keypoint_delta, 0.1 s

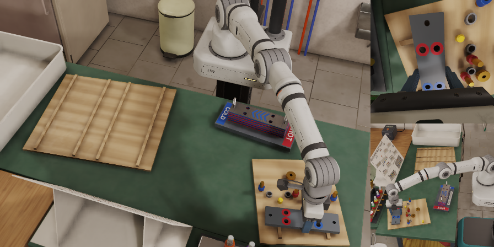R 342 1125 666, 1 100 0, 14 0 99, 58. Base. Camera 1156, 0 74 68, 100 0 0

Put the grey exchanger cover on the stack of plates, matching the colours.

R500500500502499514498499484 B500500500
